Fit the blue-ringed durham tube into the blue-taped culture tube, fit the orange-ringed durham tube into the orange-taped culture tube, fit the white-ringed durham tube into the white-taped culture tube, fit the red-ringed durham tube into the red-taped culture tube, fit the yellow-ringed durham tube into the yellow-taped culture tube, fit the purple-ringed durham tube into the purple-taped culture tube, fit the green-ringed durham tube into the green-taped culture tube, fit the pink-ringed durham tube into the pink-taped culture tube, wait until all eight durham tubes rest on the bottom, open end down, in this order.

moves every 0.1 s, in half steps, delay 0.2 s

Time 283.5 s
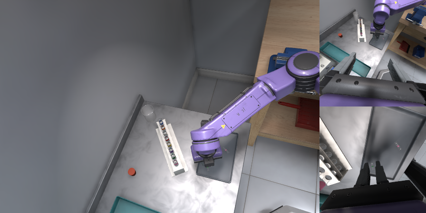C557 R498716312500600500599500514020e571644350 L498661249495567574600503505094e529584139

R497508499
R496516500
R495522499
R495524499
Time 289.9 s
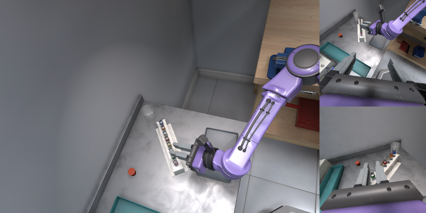C557 R471690318415537538543505590020e572637352 L498661249495567574600502504094e528584139

R612530524444522429500
R612542524448524429500
R609552523451526429500
R607566523455528429500
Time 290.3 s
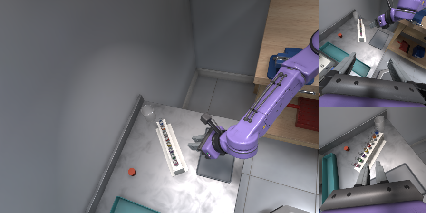C557 R489692322441576527556514582020e585631359 L498661249495567574600503504094e528584139

R599578522459528431500
R582584516470522441500
R559584514478518455500
R535570507488510472500
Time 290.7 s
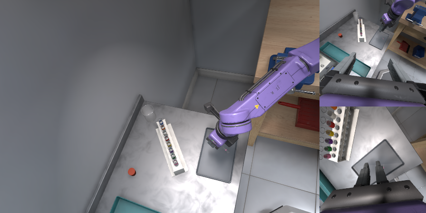C557 R507703326479597509573509568020e591632360 L498660249495567574600503505094e528584139

R518550503e493526497
Re496518498
R503512501
hold
